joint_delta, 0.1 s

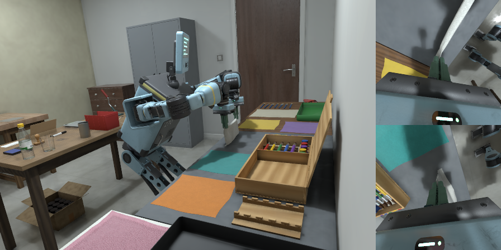R joints 134 28 -85 102 -83 97 -1, 507 -96 119, 6 0 -100, -97 23 -6, 2. L joints 146 29 -100 103 -76 86 -4, 508 107 119, 7 0 -100, -97 -24 -7, 2. Torso joints 276. Base. Camera 965 -1391 495, -46 85 -25, 89 45 -9

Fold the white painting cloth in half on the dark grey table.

R488480495436510509457501 L479479497435515514456502 B500500500
